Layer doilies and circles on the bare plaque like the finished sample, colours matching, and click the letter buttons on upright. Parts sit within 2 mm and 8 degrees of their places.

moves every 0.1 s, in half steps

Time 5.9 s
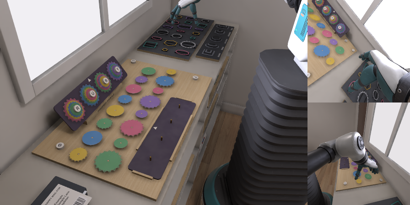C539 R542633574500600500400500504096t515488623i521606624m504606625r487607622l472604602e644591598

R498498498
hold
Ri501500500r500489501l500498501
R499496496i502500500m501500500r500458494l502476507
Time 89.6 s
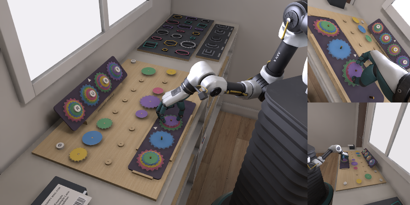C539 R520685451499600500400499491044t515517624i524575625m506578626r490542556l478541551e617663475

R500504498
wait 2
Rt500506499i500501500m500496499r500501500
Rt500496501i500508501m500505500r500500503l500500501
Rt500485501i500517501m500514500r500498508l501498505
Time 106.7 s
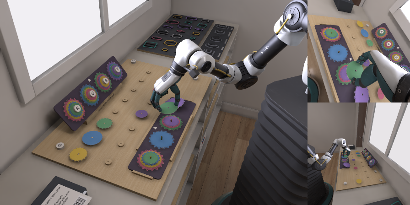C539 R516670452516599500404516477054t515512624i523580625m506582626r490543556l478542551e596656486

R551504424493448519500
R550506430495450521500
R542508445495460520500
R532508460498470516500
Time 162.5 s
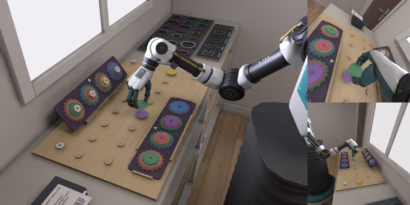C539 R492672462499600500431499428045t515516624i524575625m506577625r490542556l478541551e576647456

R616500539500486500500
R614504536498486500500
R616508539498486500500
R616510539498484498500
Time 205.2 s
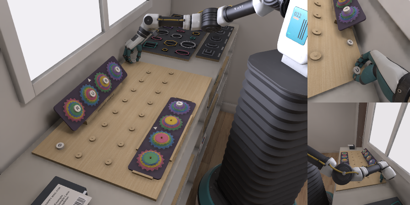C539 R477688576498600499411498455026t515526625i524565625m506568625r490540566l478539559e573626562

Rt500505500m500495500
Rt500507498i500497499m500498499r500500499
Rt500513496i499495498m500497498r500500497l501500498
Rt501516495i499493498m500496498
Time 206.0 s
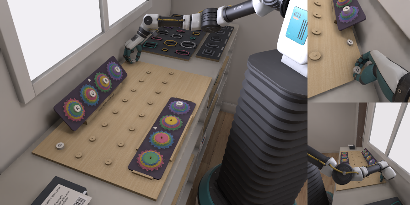C539 R477688576498600499411498455021t515528624i524564625m506565624r490540561l479539556e573626561

R503482496
R502470498r500500497l500501498
R502458498
R504448499t502513497i498492498r499501498l500501498
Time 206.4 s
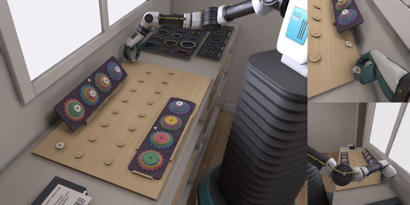C539 R477684575498600499411498455021t515529624i524564625m506565624r491540558l479540553e574625564

R510450489501504494500
R516462474502512484500
R528476458506524473500r500501499l500501499
R540484447509534463500
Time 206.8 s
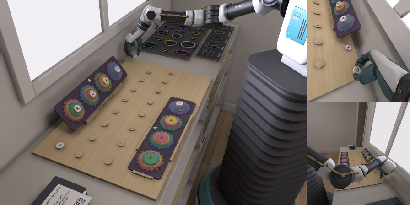C539 R480677572507600500408507462021t515528624i523564625m506565624r490541557l478541552e577625566

R550488445514542460500
R554490447518546460500r500501499
R556488449527546469500
R553484451535542483500
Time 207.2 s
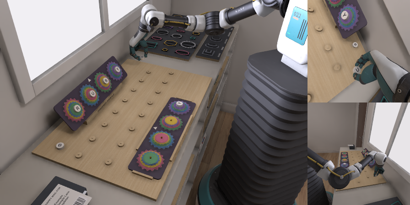C539 R489676563530595505405530487021t515528624i523564625m506565624r490542556l478542551e577631561

R559482452536542501500
R569482455529540522500
R583484455518542533500
R596486453505546535500
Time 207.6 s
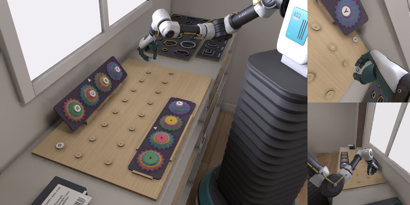C539 R502673554526595516405521523021t515528624i523564625m506565624r490542556l478542551e589638563

R604490452498552530500
R608492451494556525500
R610494451495560523500
R608494451495560520500
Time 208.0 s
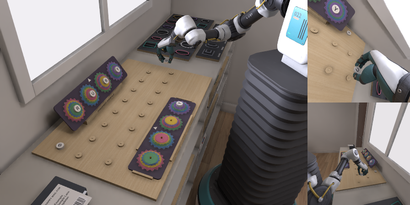C539 R522671545510599508417504556021t515528624i523564625m506565624r490542556l478542551e606642566

R606496451496560516500
R608498449496562514500
R600500452496558512500
R581500459499546508500
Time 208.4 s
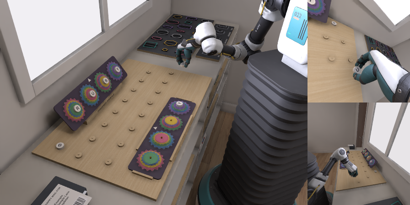C539 R542671536501600503445498584021t515528624i523564625m506565624r490542556l478542551e621660541

R555498471499532504500
R527500484
hold
R498500498500500500500
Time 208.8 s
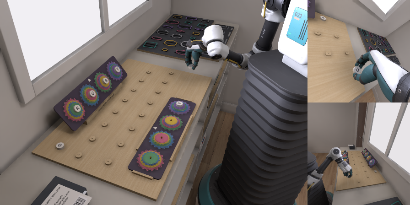C539 R549671532499600502458497591021t515528624i523564625m506565624r490542556l478542551e627663528

hold
hold
hold
hold
R499498496
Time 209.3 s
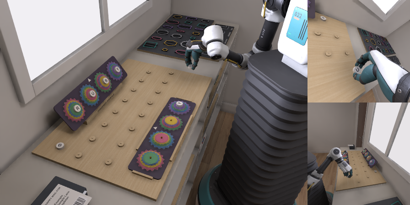C539 R549671532499600502458497591021t515528624i523564625m506565624r490542556l478542551e627663528

R495500495
hold
hold
hold
B501501500
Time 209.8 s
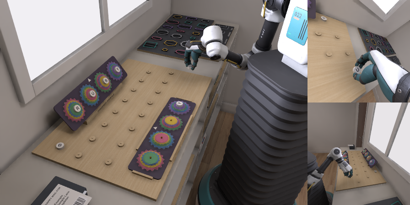C539 R548671532499600502458497591021t515528624i523564625m506565624r490542556l478542551e626663528

Ri499491497m500496499r500501500 B503504499
B507509497
B513516494
B519523492
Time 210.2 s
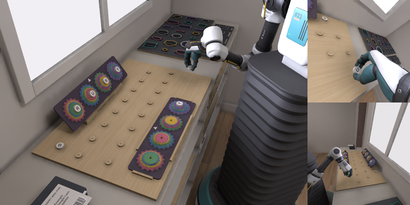C539 R548671529499600502458498591021t515528624i524563625m506565625r490543556l478542551e625663523

B523529491
B527534490
B531538488
B535542486
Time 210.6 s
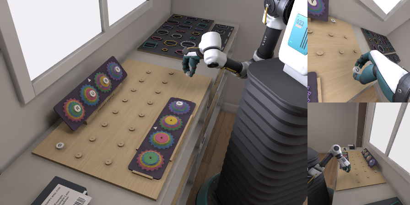C539 R545671517499600502461497592021t515528624i524563625m506565625r490543556l478542551e621663506

B538546484
B541550483
B544553482
B546555482
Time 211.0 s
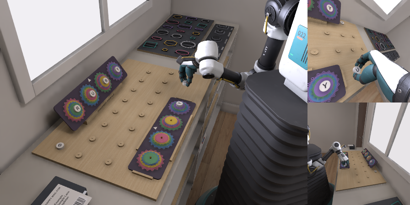C539 R538671494499600502466498594021t515528624i524563625m506565625r490543556l478542551e614663482

B546556482
B547557481
B547556481
B546556481
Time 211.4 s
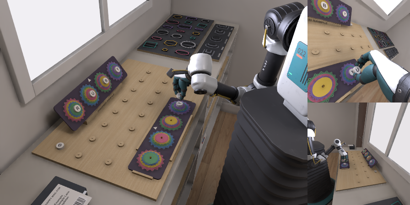C539 R529671470499600502471497596021t515528624i524563625m506565625r490543556l478542551e605663455

B545555482
B543552483
B541550484
B538547484
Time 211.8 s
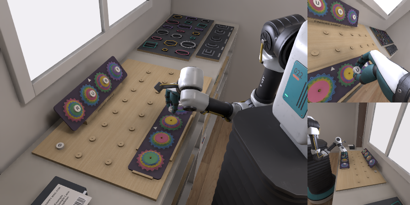C539 R519671449499600502476497597021t515528624i524563625m506565625r490543556l478542551e595663430

B535543486
B532538487
B528533489
B522528491
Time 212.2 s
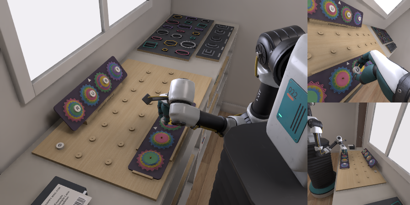C539 R512671433499600503480497598021t515528624i524563625m506565625r490543556l478542551e587663412

B517522493
B513516495
B508510497
hold
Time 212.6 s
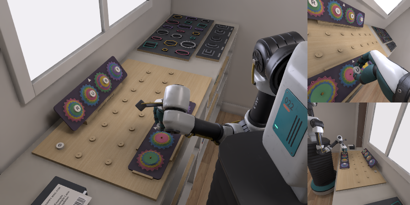C539 R508671427499600503481497598021t515528624i524563625m506565625r490543556l478542551e583663404

hold
hold
hold
hold
